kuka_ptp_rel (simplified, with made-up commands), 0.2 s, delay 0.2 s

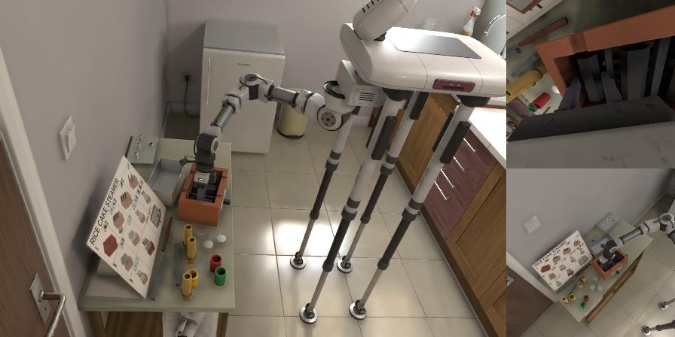R joints 37 89 -103 105 90 -62 76, 724 182 83, 5 27 -96, -16 -95 -28, 40. Torso joints 666. Base. Camera 712 1256 1113, -12 -77 -62, -99 6 12

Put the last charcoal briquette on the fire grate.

GRIP(33.3)
